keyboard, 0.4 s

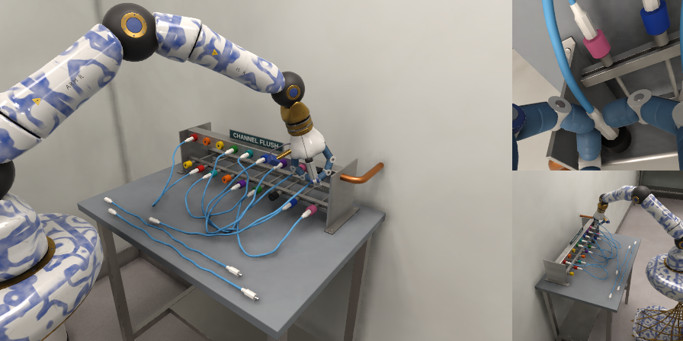R 154 381 789, 35 93 12, 9 -16 98, 6, tips 0 -11 131, 14 5 132, -8 -3 130. Base. Camera 511, 0 41 91, 100 0 0

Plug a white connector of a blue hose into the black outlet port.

> a2 f1 s3 x3 thumb 0 -3 3 index 4 2 5 middle -3 1 4
